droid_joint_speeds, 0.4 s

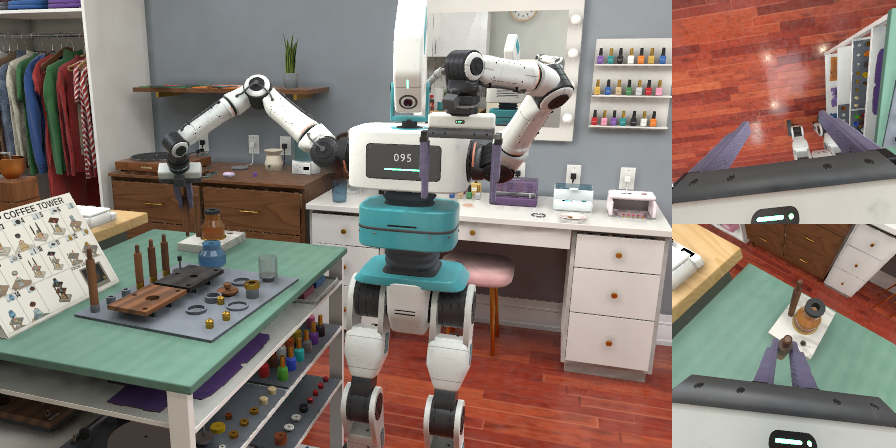R joints 24 130 -72 90 101 -74 124, 17 -750 186, -52 -23 -83, -41 91 0, 21. L joints 138 25 -123 72 -47 97 -144, 497 195 375, 0 0 -100, 0 -100 0, 128. Torso joints 391. Base. Camera 1813 364 654, -92 -30 -25, -31 95 0

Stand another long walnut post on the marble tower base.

[0.14, 0.12, -0.47, 0.10, 0.17, 0.09, 0.28, 0.88, 0.00, 0.00, 0.00, -0.01, 0.00, 0.00, 0.00, 0.00, 0.000, 0.000, 0.000, 0.000]
